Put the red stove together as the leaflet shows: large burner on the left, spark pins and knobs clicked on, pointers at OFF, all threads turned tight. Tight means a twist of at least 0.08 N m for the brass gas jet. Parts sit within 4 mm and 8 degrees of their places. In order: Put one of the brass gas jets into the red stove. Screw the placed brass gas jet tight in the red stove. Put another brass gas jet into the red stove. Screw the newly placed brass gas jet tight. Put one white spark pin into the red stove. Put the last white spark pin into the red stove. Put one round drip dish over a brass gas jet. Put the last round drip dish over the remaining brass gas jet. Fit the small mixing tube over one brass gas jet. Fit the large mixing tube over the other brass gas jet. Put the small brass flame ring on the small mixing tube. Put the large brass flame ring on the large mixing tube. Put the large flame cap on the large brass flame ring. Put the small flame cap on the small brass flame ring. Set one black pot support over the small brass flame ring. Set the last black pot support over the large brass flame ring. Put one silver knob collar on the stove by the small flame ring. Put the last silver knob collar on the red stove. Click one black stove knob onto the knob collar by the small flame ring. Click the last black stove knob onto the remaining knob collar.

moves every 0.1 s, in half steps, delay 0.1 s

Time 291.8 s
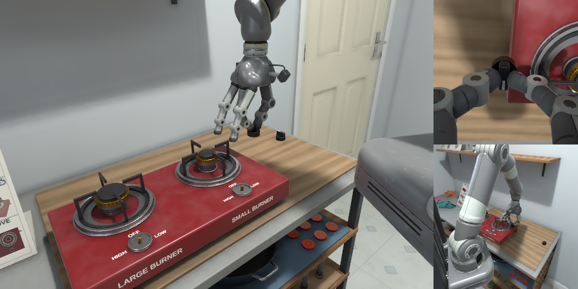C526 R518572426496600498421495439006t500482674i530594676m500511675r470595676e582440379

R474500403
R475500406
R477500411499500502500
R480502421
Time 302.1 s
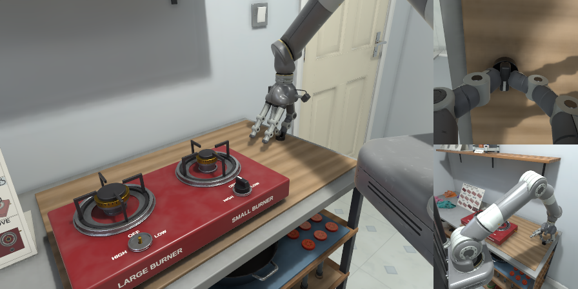C526 R552605493496600497421495439006t500483675i530610669m500512676r470611668e588474425

R500492500i500497502
R500482500i500497502r500499501
R500466500i500496502r500498501
R497450497i500498501
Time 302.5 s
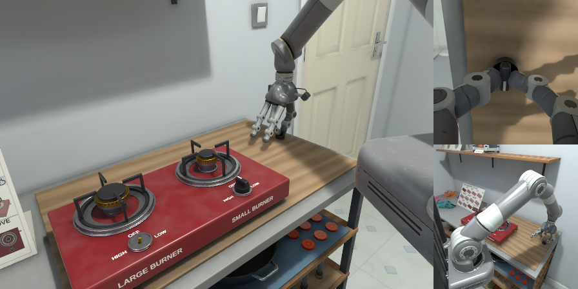C526 R552602493496600497421495439006t500483675i530607671m500512676r470608671e589472424

R494430489
R487416478i500497502r500498501e497452458
R476414462r500497502e492448449
R466420450e492448445
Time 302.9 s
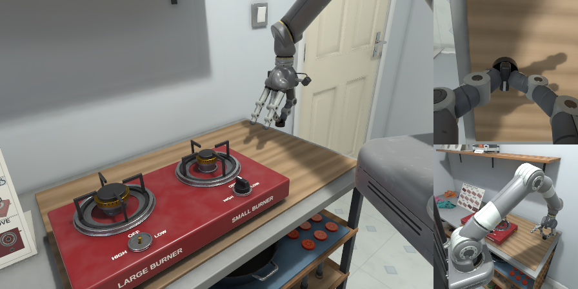C526 R550586489496600497421495439006t500483675i530604673m500512676r470605672e589462415

R458434438i500499500
R452448427t500521490i500501499m500471485r500500499
R448460421
R447470418i500498501r500500499
